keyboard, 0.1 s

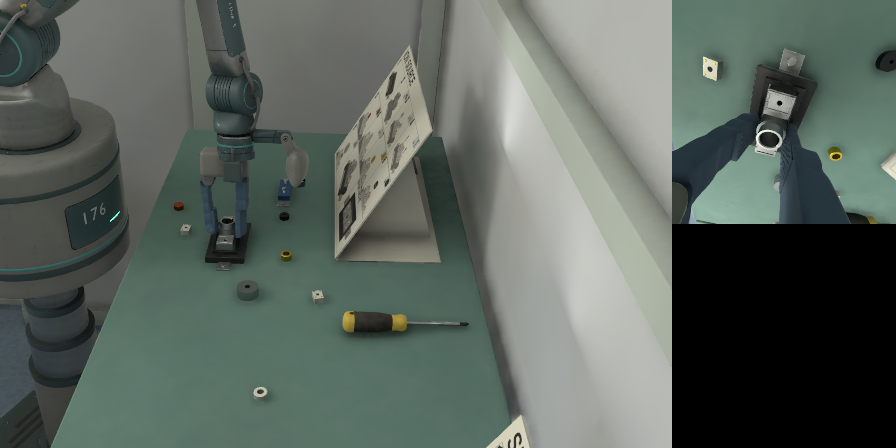R -162 741 1155, 0 97 -26, 100 0 -2, 32. Camera 1601, 1 53 85, 100 -3 0

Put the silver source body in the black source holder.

> x13
